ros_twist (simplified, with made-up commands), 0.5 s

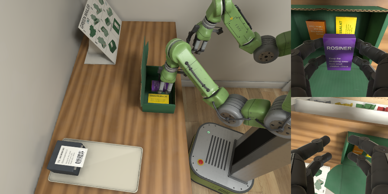R 440 -146 203, 26 0 -96, -48 87 -13, 32, tips 19 -24 146, 18 24 147, -18 24 146, -18 -24 146. L 507 76 120, 17 -3 -98, -32 94 -8, 50, tips 19 32 146, 18 -34 146, -18 -33 147, -18 33 147. Base. Camera 362 624 867, 22 -51 -83, -92 -40 0

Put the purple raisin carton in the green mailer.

right_twist: {linear: {x: 0.000, y: 0.000, z: 0.000}, angular: {x: 0.00, y: 0.00, z: 0.00}}
right_gripper: {position: 0.032}
right_thumb: {thumb_x: 0.000, thumb_y: 0.000, thumb_z: 0.000}
right_index: {index_x: 0.000, index_y: 0.000, index_z: 0.000}
right_middle: {middle_x: 0.000, middle_y: 0.000, middle_z: 0.000}
right_ring: {ring_x: 0.000, ring_y: 0.000, ring_z: 0.000}
left_twist: {linear: {x: 0.004, y: 0.009, z: -0.106}, angular: {x: 0.13, y: 0.07, z: 0.02}}
left_gripper: {position: 0.035}
left_thumb: {thumb_x: 0.000, thumb_y: 0.000, thumb_z: 0.000}
left_index: {index_x: 0.000, index_y: 0.000, index_z: 0.000}
left_middle: {middle_x: 0.000, middle_y: 0.000, middle_z: 0.000}
left_ring: {ring_x: 0.000, ring_y: 0.000, ring_z: 0.000}
cmd_vel: {linear: {x: 0.000, y: 0.000}, angular: {z: 0.000}}
